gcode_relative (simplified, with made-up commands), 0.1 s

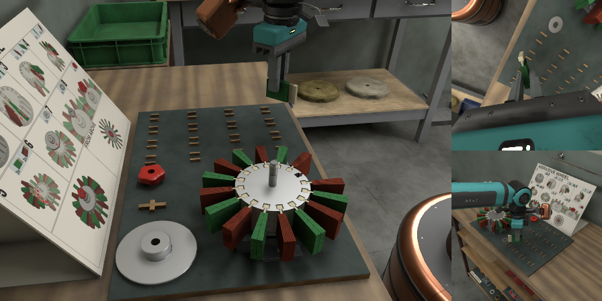R 666 -39 126, 0 0 -100, 62 78 0, 13. Camera 755 647 441, 2 -82 -57, -100 -1 -1

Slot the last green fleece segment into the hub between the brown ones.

G91 G1 X-4.2 Y18.6 Z-0.4 A0.0 B-0.2 C-9.6 S0.4
